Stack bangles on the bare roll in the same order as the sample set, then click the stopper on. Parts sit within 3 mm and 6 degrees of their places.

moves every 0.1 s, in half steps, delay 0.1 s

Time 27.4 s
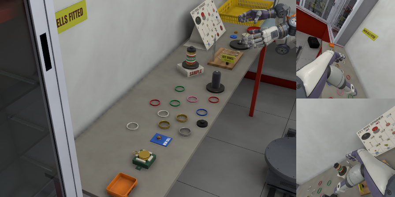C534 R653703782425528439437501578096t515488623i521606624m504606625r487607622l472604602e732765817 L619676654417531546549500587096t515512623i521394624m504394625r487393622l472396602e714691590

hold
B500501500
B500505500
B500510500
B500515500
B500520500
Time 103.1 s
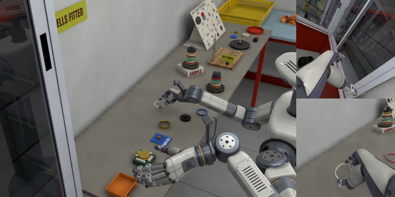C534 R516763642425566502501498600037t516509624i515580625m506544569r490541561l479540555e628765606 L497676435418531548550500586096t515512623i521394624m504394625r487393622l472396602e591691370

R586478564500520500500e556494524
R588478565500520500500
R586480564500520500500
R586480564500520500500
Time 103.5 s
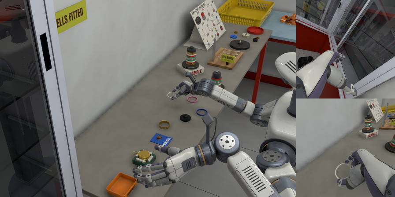C534 R535759656426566512515499599037t516509624i515580625m506544569r490541561l479540555e640764611 L497676435418531548550500586096t515512623i521394624m504394625r487393622l472396602e591691370

R585482562499520499500e553484518
R584482564500518500500
R585482565500518500500
R586482564500518500500
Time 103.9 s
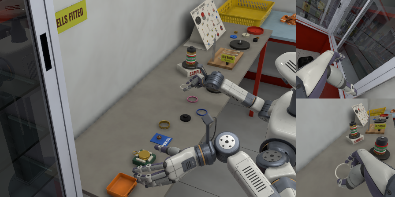C534 R553754670428566523529499596037t516509624i515580625m506544569r490541561l479540555e652761614 L497676435418531548550500586096t515512623i521394624m504394625r487393622l472396602e591691370

R586482564500518500500e549480514
R586484567500518500500e551478512
R586484567501518499500e546478511
R588486565500516500500e544480505
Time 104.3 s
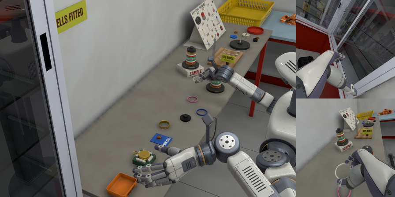C534 R572751684432566531541499591037t516509624i515580625m506544569r490541561l479540555e663758617 L497676435418531548550500586096t515512623i521394624m504394625r487393622l472396602e591691370

R588488565499514499500e542482504
R584492564500514500500e540482504
R575494558501512499500
R560498545501508499500
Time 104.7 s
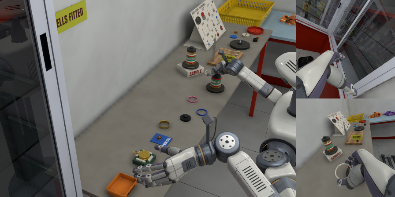C534 R590748698436566538551499586037t516509624i515580625m506544569r490541561l479540555e672754618 L497676435418531548550500586096t515512623i521394624m504394625r487393622l472396602e591691370

R543502533500504500500
R522504517
hold
hold
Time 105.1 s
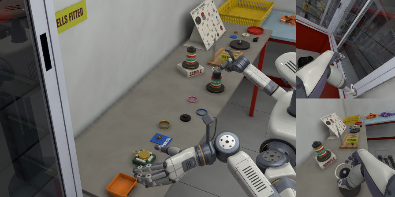C534 R600748706437566541553499585037t516509624i515580625m506544569r490541561l479540555e676752617 L497676435418531548550500586096t515512623i521394624m504394625r487393622l472396602e591691370

hold
hold
hold
R499500499
hold
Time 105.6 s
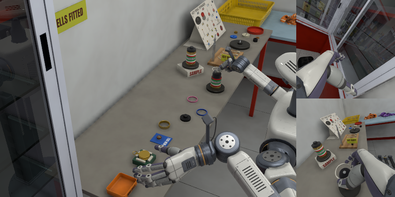C534 R600748706437566541554499584037t516509624i515580625m506544569r490541561l479540555e676753617 L497676435418531548550500586096t515512623i521394624m504394625r487393622l472396602e591691370

hold
hold
R501512501
R503524503
R501536501
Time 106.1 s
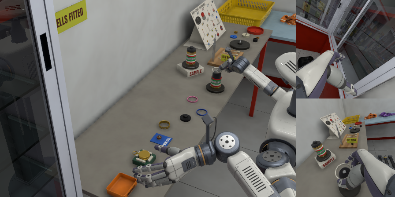C534 R600750705437566541554499584037t516509624i515580625m506544569r490541561l479540555e676753617 L497676435418531548550500586096t515512623i521394624m504394625r487393622l472396602e591691370

R500542500e504512487
R500542500
R501530501t500504500i500497500
R500516500t500501500i500499500
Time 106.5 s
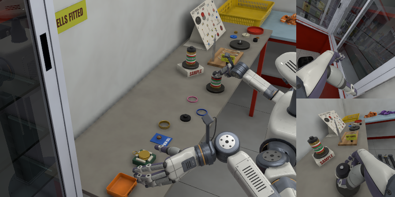C534 R600758706437566541554499584037t516509624i515580625m506544569r490541561l479540555e677756614 L497676435418531548550500586096t515512623i521394624m504394625r487393622l472396602e591691370

R500508500t500499500i500501500
R501502499t500497500i500503500
Rt500495500i500505500
Rt500493500i501509500m500500502r500500502l500500502
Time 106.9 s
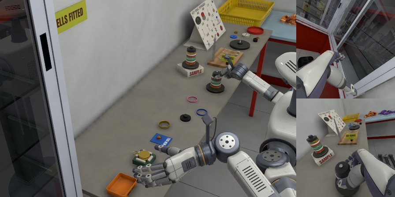C534 R600759706437566541554499584040t516508624i514582626m506544569r490541561l479540555e677757614 L497676435418531548550500586096t515512623i521394624m504394625r487393622l472396602e591691370

Rt500497500m500500504r500499503
Ri500504500m500500504l500500503
Ri500501500m500500503r500499503
R503500497r500500502
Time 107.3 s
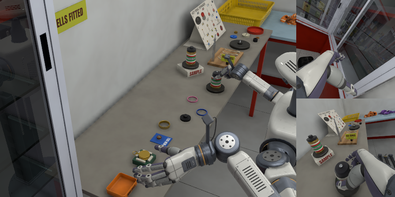C534 R600759706437566541554499584048t516503624i515590626m506544573r490540564l479540558e677757614 L497676435418531548550500586096t515512623i521394624m504394625r487393622l472396602e591691370

R514494486m500500501r500500502l500500501
R526488469
R528486440500498500500
R519490415500494500500l500499501e546516461
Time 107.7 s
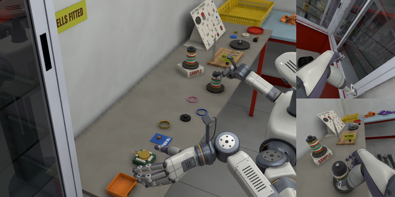C534 R604758701437566541554499584048t515504624i515590626m506544574r490540566l478540559e680757612 L497676435418532548550500586096t515512623i521394624m504394625r487393622l472396602e591691370

R502498404500490500500e539518460
R485504401499488499500e526520464
R468508403499488499500e512520469
R457510406500486500500e502518476
